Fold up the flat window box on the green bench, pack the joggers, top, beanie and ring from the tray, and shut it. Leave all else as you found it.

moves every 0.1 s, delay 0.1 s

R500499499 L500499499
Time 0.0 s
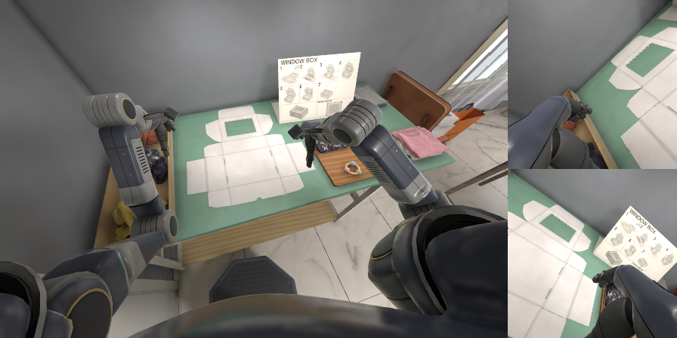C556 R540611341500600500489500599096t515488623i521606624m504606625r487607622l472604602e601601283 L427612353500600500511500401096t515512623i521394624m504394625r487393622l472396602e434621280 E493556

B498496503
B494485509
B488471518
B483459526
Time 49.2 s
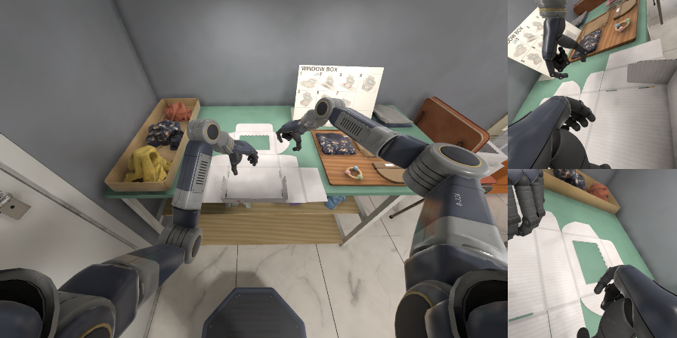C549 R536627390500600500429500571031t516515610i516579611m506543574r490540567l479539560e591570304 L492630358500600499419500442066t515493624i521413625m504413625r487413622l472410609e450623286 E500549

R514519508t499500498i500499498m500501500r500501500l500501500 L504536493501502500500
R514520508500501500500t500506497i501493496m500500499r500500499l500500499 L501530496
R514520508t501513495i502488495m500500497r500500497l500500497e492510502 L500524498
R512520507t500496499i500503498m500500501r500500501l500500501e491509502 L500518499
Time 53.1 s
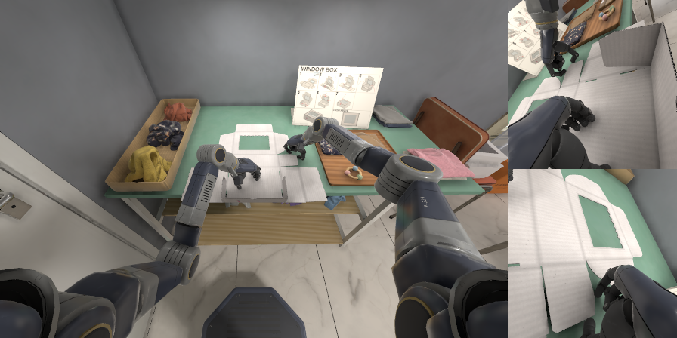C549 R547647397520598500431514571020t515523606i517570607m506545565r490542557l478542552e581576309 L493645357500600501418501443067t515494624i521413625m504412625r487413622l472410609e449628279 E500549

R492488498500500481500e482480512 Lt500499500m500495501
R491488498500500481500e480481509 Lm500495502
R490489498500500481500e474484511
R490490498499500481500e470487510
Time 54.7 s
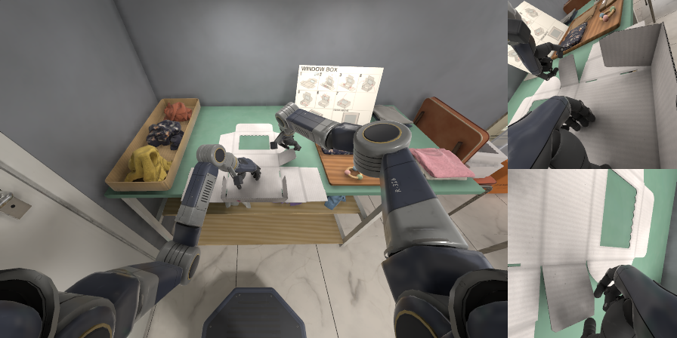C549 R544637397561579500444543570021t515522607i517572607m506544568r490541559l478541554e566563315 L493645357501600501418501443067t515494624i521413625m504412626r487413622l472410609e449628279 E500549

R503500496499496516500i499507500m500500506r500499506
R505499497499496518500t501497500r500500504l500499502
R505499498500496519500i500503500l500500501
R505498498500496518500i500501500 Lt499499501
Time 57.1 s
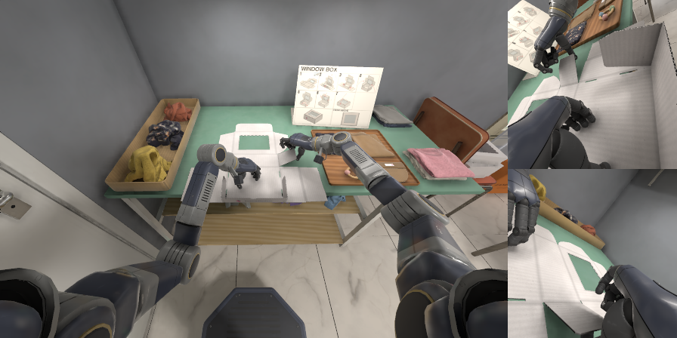C549 R535637394461588527428453551030t516516607i516577607m506544574r490540566l478539560e591597294 L493645357500600501418500443062t515491624i521414625m504414625r487413622l472410609e449628279 E500549

R474479499504500506500e498503500
R470485499t500501499
R468491499 Li500499500
R466498499
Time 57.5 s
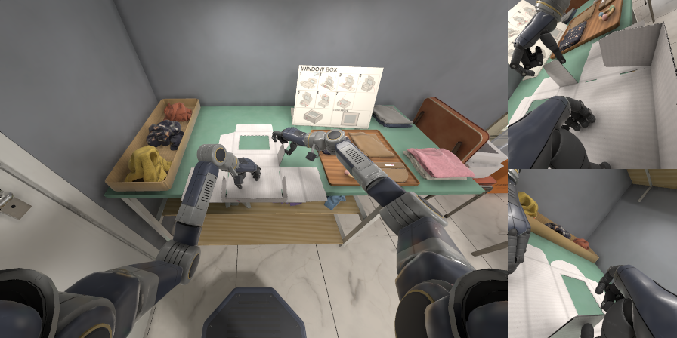C549 R523630394457585530431447549029t516517607i516577607m506544574r490540566l478539560e589597295 L493645357500600501418500443062t515491624i521414625m504414625r487413622l472410609e449628279 E500549

R467504500500500499500
R470511500498500497500e486495512
R475515500496500494500
R480515500495500492500
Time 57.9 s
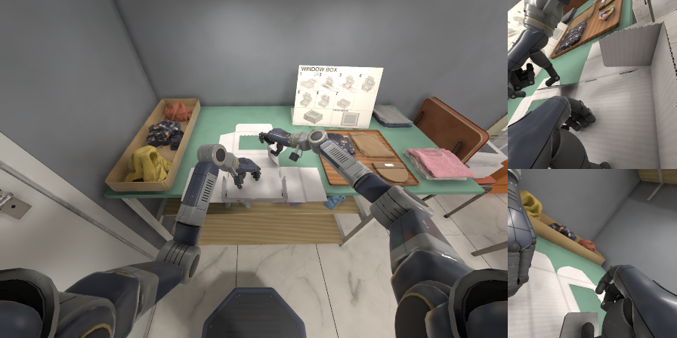C549 R511634394461588528428452551029t516517606i516577607m506544574r490540566l478539560e584596300 L493645357500600501418500443062t515491624i521414625m504414625r487413622l472410609e449628279 E500549

R483516500494500491500t500499500
R486518501493500490500
R489519501493500490500
R491518500495501492500t501499500
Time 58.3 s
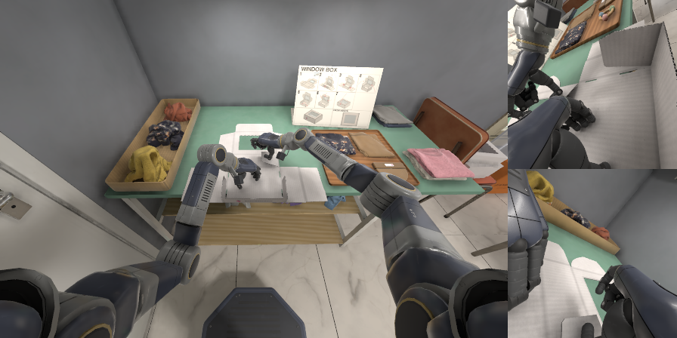C549 R505642395474595518423468555029t516517607i516577607m506544574r490540566l478539560e577590306 L493645357500600501418500443062t515491624i521414625m504414625r487413622l472410609e449628279 E500549

R493516499496501494500
R497508499498500497500
R499505499
hold
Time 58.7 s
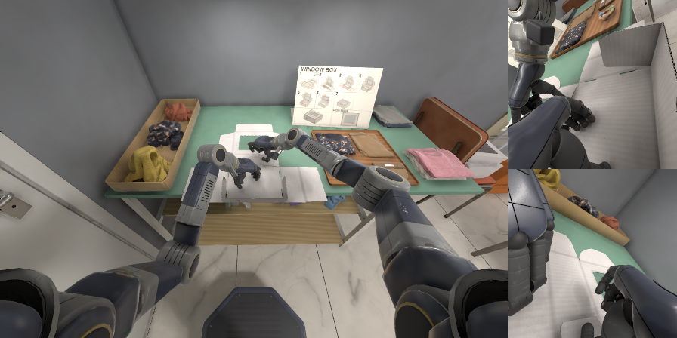C549 R504645395479597515422474556029t516517607i516577607m506544574r490540566l478539560e573589308 L493645357500600501418500443062t515491624i521414625m504414625r487413622l472410609e449628279 E500549

hold
hold
R500502499501500501500
R503495499503500504500
R507487498505500507500e517506491
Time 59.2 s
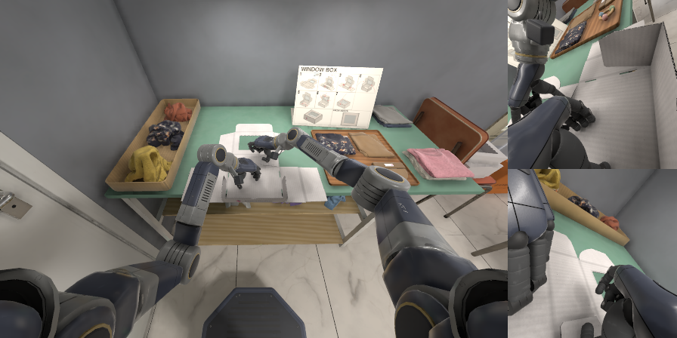C549 R504645395477596516422472556029t517516607i516577607m506544574r490540566l478539560e575590307 L493645357500600500418500443062t515491624i521414625m504414625r487413622l472410609e449628279 E500549

R511478498507500510500t500499500e521508488
R514475498508500511500t499500500e520513485
R518476498508500512500e518517483
R523480499507500510500
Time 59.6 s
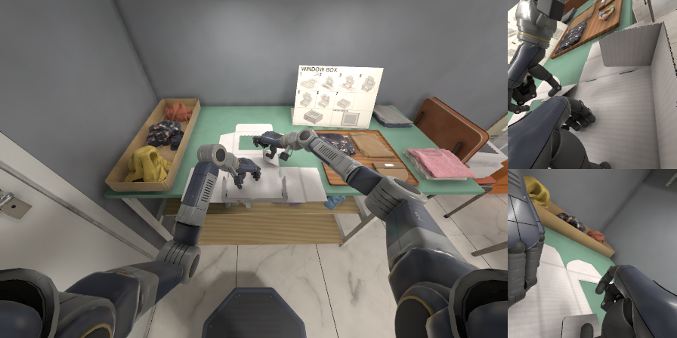C549 R510634394463589527428454552030t516516607i516577607m506544574r490540566l478539560e584594301 L493645357500600500418500443062t515491624i521414625m504414625r487413622l472410609e449628279 E500549

R530484499505500507500
R532484499501499502500 L498503498
R530482500496499495500 L498493498
R522479498493500490500e515465508 L496480500
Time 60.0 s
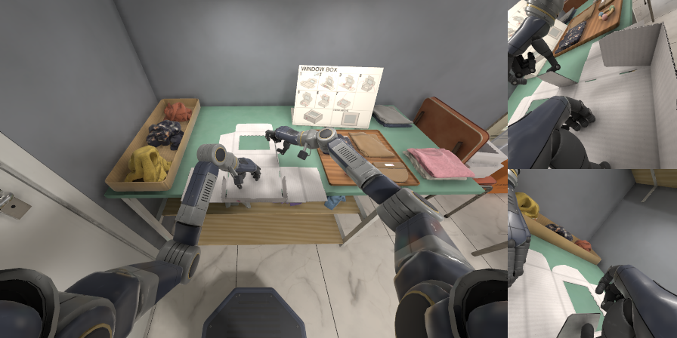C549 R523627394460587528429451551030t516516607i516577607m506544574r490540566l478539560e590594297 L493644356500600500418499443063t515492624i521413625m504413625r487413622l472410609e449628279 E500549

R511479493491500488500 L489466506501498500500t500502500i500499500
R504481488491500487500 L481462512500496500500
R500485487492500488500 L475463517500495500500
R499488488493500489500 L472465520500495500500
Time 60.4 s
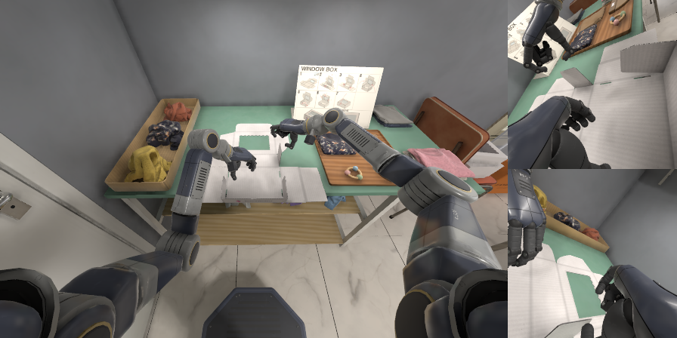C549 R527620390477596517422472556030t516516607i516577607m506544574r490540566l478539560e595578300 L486629361500600500420500440065t515493624i521413625m504413625r487413622l472410609e448622288 E500549

R498491490494500491500 L472468519500495500500
R498493493496500494500 L476472516500496500500
L481479512500497500500
L487486508500498500500
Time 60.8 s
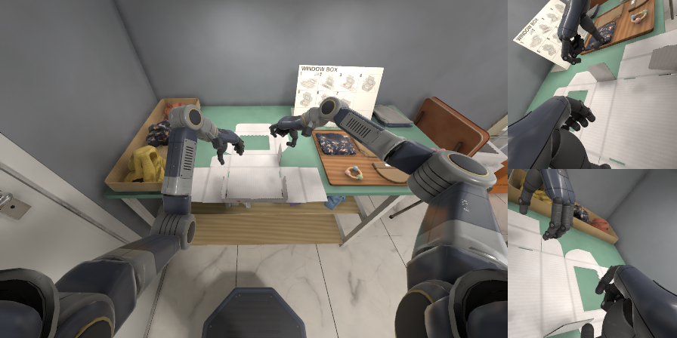C549 R527617387486598510420482557030t516516607i516577607m506544574r490540566l478539560e595571301 L476618369500600500424500435066t515493624i521413625m504413625r487413622l472410609e445615296 E500549

L494493503
R500499499 L499498500
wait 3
Lt500504501i499496501m500509498r500504499
Lt500510501i497489501m500526486r500520492l502513502
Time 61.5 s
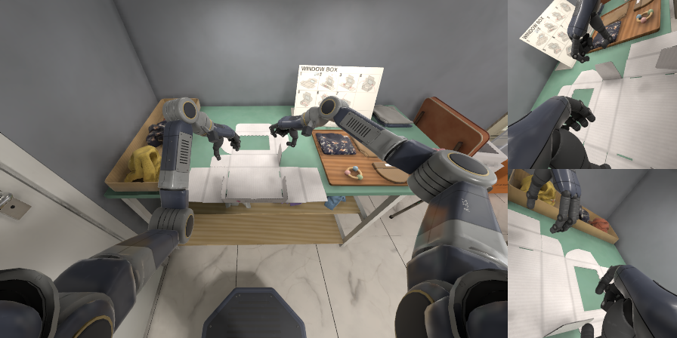C549 R527617387486598510420482557030t516516607i516577607m506544574r490540566l478539560e595571301 L474616370500600500425500434066t515494624i521412625m504413625r487413622l472410609e445613297 E500549

Lt500515499i495487499m502540465r501541473l506539493
Lt500514498i495488498m502530458r502538456l507550469
Lm502514471r500521458l503532452
Lr501506478l500509462
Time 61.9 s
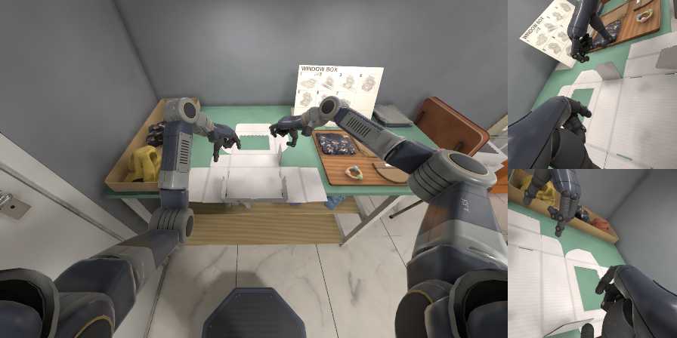C549 R527617387486598510420482557030t516516607i516577607m506544574r490540566l478539560e595571301 L474616370500600500425500434070t515511624i516396624m506455584r488457584l479460588e445613297 E500549

Lm500501494r501501493
Lm500500495r501500498l501500498
Lr500500498l501500498
Rt501499502i500502503m500500502 Lm500500499r500500498
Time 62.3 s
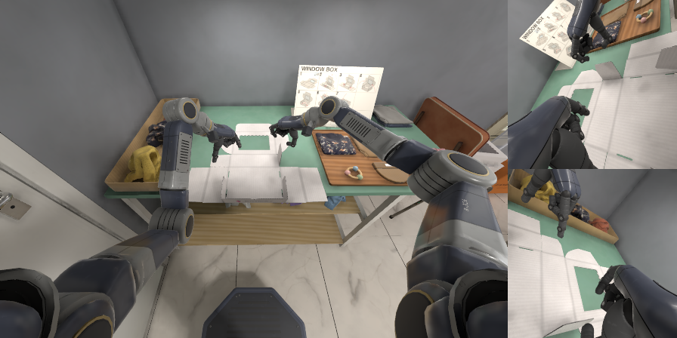C549 R527617387486598510420482557030t516516607i516577607m506544574r490540566l478539560e595571301 L474616370500600500425500434072t515512623i515395624m506456574r490459569l479462561e445613297 E500549

Rt502494510i500509512m499501515r500498507l501499502 Lr500500498l500499499
Rt502485515i502519516m498519538r499505532l502496516 Lr500500498l500499500
Rt498477513i503523511m498543546r496535552l498514541
Rt498480506i505513505m499552531r498561544l493549544
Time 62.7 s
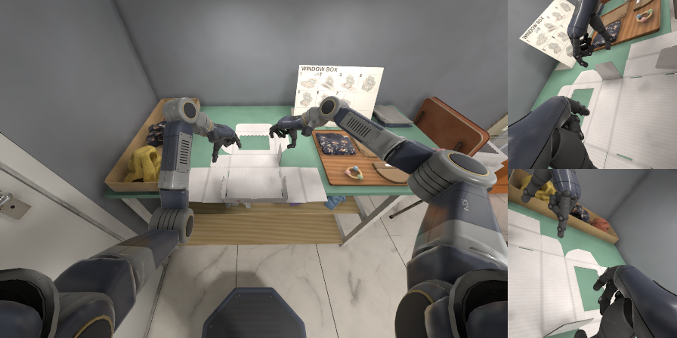C549 R527617387486598510420482557066t517500623i517599624m504562615r489547603l480537582e595571301 L474616370500600500425500434072t515512623i515395624m506457574r490459567l478461560e445613297 E500549

Rt500489501m500538511r499557520l492562523
Rt499495499i502502499m500522500r500528502l494544501
Ri501503499m500511499r500512498l499520494
Rl500509496
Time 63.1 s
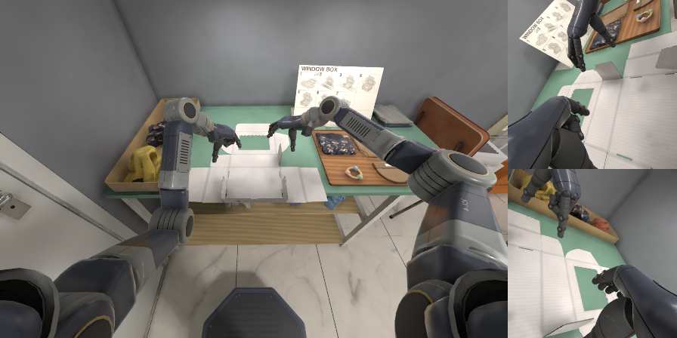C549 R527617387486598510420482557096t515488623i521605624m504604625r487603623l471600605e595571301 L474616370500600500425500434072t515512623i515395624m506457574r490459567l478461560e445613297 E500549

Ri500501500r500504499
hold
hold
hold
R499499497t500501500i500499500m500498500r500499500 L499500500t500497501i500502501
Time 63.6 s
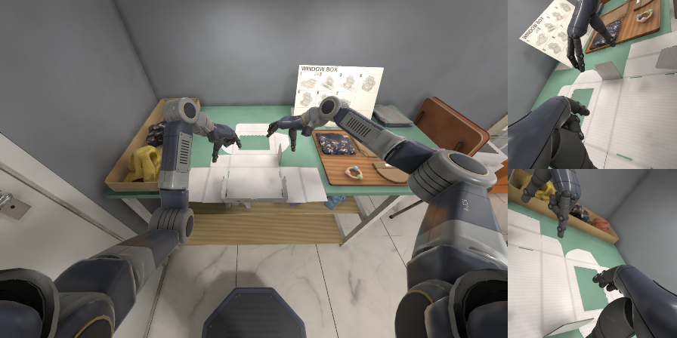C549 R527617387486598510420482557096t515488623i521606624m504606625r487607622l471604602e595571301 L474616370500600500425500434072t515512623i515395624m506457574r490459567l478461560e445613297 E500549

R493500490499500498500t500509501i500491501m500490500r500491500l501494503 L496504503500499500500t500486502i500515502
R486502480497501497500t500515501i500487501m500487500r500488500l501491505e502488500 L492507507t500484500i500516499
R479503470496502495500t500515501i500486501m500487501r500489500l501493504 L489510511t500488498i500512496
R474504462496502494500t500505501i500498501m500498501r500493500l500493503 L487512513501499500500t500492493i500511486
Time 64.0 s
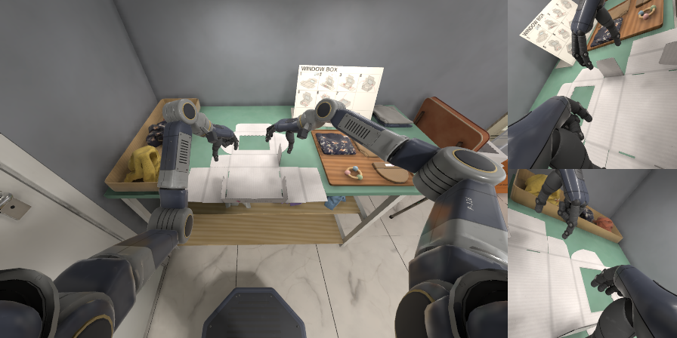C549 R522618379490599507420488559076t515502624i521592626m504593625r487595622l472597606e596566301 L472619373500600499425499434047t515496624i515412623m506457574r490459567l478461560e444613297 E500549

R471505458496502494500t501517500i500491500m500495500r500493500l500493503e498478502 L486515515t501489486i501510484
R471508458495502494500t500503500i500498500l500496501e491476506 L485517517500499500500t501490485i500503492
R474519463496500495500i500499499e491488506 L483517519500498500500t500496491i500501495
R478532470498498497500i500501500e489504508 L482518520t499500499i500501500r500500499
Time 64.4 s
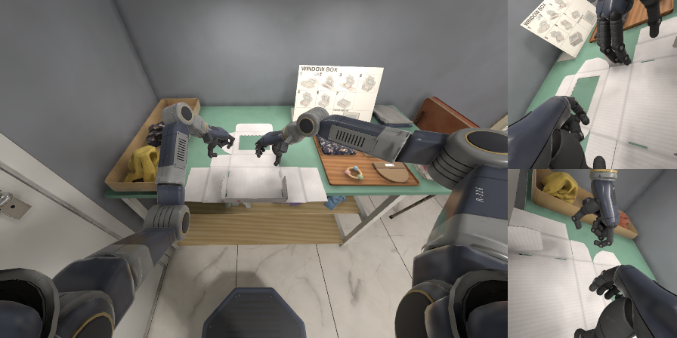C549 R510623362499600501421499561065t515509625i521588626m504588625r487588622l473587610e594557302 L465626381500600499427499432031t516485608i515420609m506457574r490459567l478461560e442611299 E500549

R485538479499497499500m500499500e491515507 L483518520501499500500t500496501i501506498m500500498r500500498l500500498
R491539487499497500500i500499500l499503499e493520505 L483519519t500498499i500502500m500500499r500500499l500500499e497495504
R497535494e495520503 L483519519501499500500t501495498i501504499m500500498r500500498l501500498e495490508
R499529497e496518502 L484518518500498500500t500501498i500498499m500500501r500500501l501500501
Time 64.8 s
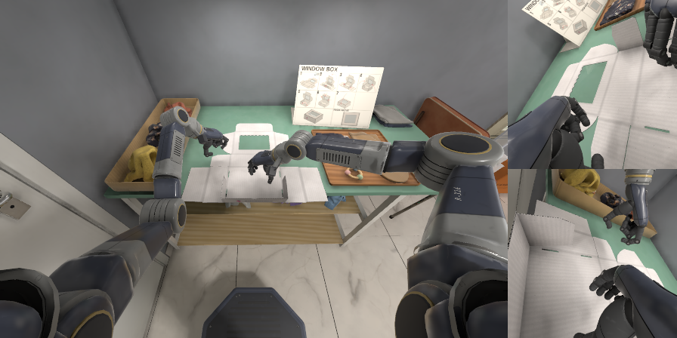C549 R506639356500600499419501558066t515507625i521587626m504587625r487588622l473586610e591564304 L458635390500600500427500431026t516482608i516425608m506456573r490460565l479461558e440607302 E500549

R500521499e497514501 L486518516t500502499
R500515499e497511501 L488519513
R500507499e499506500 L492517508
Re498503501 L496517504
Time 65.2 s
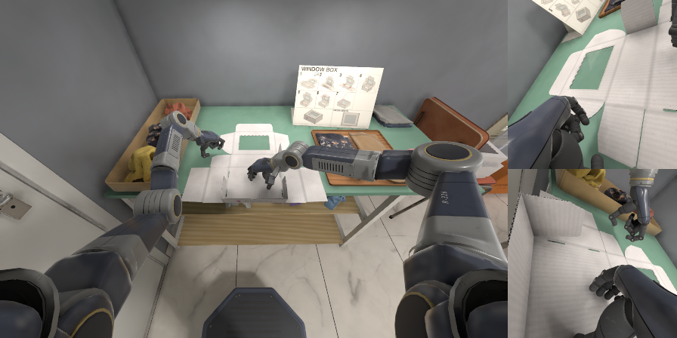C549 R505645357500600500419500558066t515506624i521587626m504586625r487588622l473586610e591568305 L453643397500600499428500430029t516484607i516423607m506457574r490460566l479461560e438602306 E500549

Rm500502501 L499516502
L500514501
L500511500
L500508499
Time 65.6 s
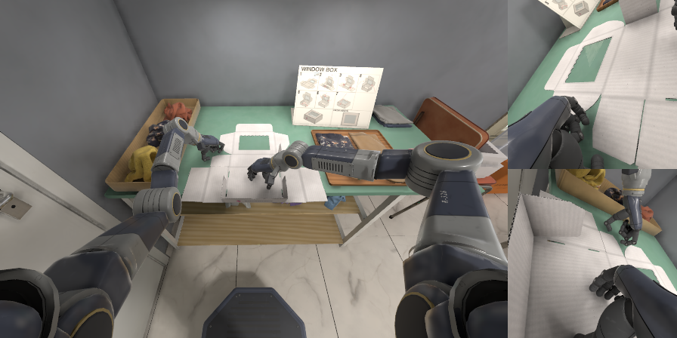C549 R505645357499600500419500558066t515506624i521586626m504586625r487588622l473587610e590567305 L452649398500600500428500430029t516484607i516423607m506457574r490459566l479461560e438602306 E500549

Rt500501500i500502500m499503501 L500505499
hold
Rm499504501
Rm500504501
Lt500496500i500504501
Rt501501500 Lt501488500i501512501
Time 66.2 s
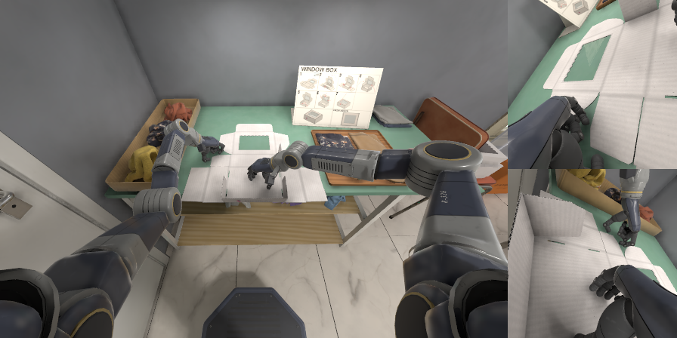C549 R505645357500600500419499558066t515506624i521587626m504586625r487588622l473587610e590567305 L452650398500600500429500430029t516484607i516423607m506457574r490459566l479461560e438602306 E500549

Ri500501499
Rm500505501 Lt501495500i500502500
Lt501501499i500500499m500500499r500500498l500500499
Lt501500498i500501498m500500497r500500497l500500497
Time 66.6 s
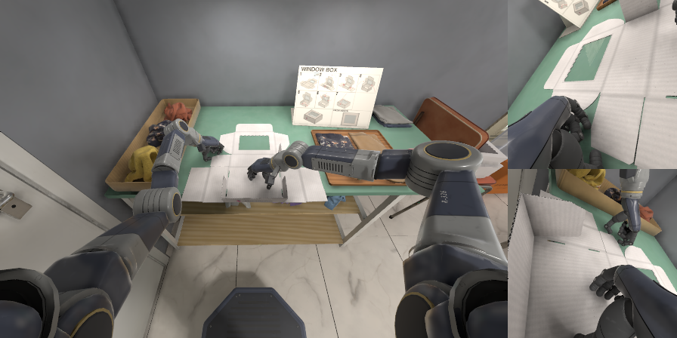C549 R505645357500600500419499558066t515506624i521588625m504586625r487588622l473587610e590567305 L452650398500600500429500430019t516477607i517430608m506457574r490459566l479461560e438602306 E500549

Ri500499501 Lt501499499i501504499r500500497
Rm500506501 Lt501497499m500500497r500500497l501500497
Lm500500497r500500497
Li500504499m500500497r500500497l500499498
